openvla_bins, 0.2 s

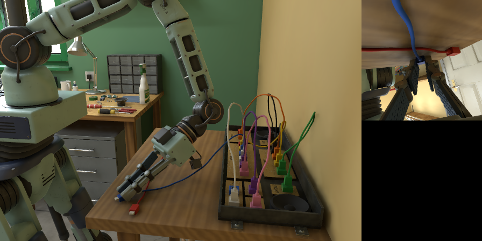R -126 164 709, -70 67 -24, 51 24 -82, 15. Base. Camera 384, -1 -96 -29

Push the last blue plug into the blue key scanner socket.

128 110 123 153 124 116 0 128 128 128
